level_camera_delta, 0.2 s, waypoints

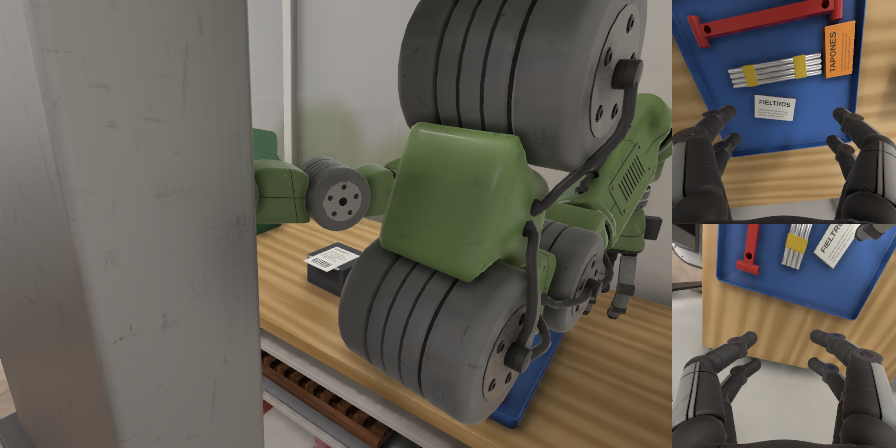R 411 325 573, 3 100 3, 36 -4 93, 58, tips 18 -37 147, 18 37 147, -18 37 147, -18 -37 146. L 275 368 740, 1 100 1, -65 0 76, 108, tips 19 62 147, 18 -61 147, -18 -61 147, -18 61 147. Base. Camera 508, 1 36 93, 100 -3 0

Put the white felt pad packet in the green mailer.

R511501495499519502501t500499499i500501499m500500500r500500500 L521514492499502501501t500500500i500500500m500500500r500500500 B500500500
